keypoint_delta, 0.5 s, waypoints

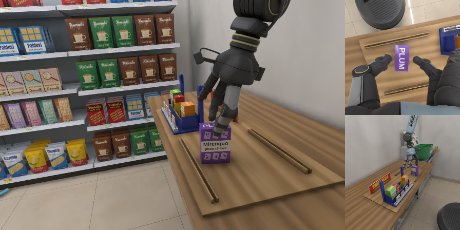R 98 197 463, -31 95 5, 3 -4 100, 56, tips 0 -41 176, 30 122 159, 0 38 178, -30 125 157. Camera 1126, -3 36 93, 100 7 0

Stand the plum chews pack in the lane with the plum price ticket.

R500521500500501496500500505t500500500i500504496m500500500r500500501
